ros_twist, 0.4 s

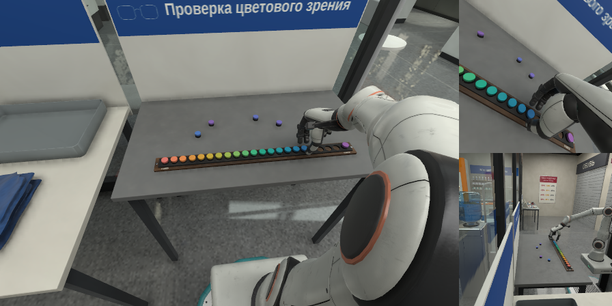R 504 -191 47, 4 0 -100, 100 -4 4, 34, tips 22 39 177, 34 94 178, 9 94 179, -14 57 86, -31 57 78. Base. Camera 20 147 564, 67 -8 -73, -11 -99 0

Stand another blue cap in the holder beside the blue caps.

twist: {linear: {x: 0.054, y: 0.157, z: 0.069}, angular: {x: 0.00, y: 0.00, z: 0.00}}
gripper: {position: 0.035}
thumb: {thumb_x: 0.000, thumb_y: 0.000, thumb_z: 0.000}
index: {index_x: 0.000, index_y: 0.000, index_z: 0.000}
middle: {middle_x: 0.000, middle_y: 0.000, middle_z: 0.000}
ring: {ring_x: 0.000, ring_y: 0.000, ring_z: 0.011}
little: {little_x: 0.002, little_y: -0.001, little_z: 0.004}
cmd_vel: {linear: {x: 0.000, y: 0.000}, angular: {z: 0.000}}
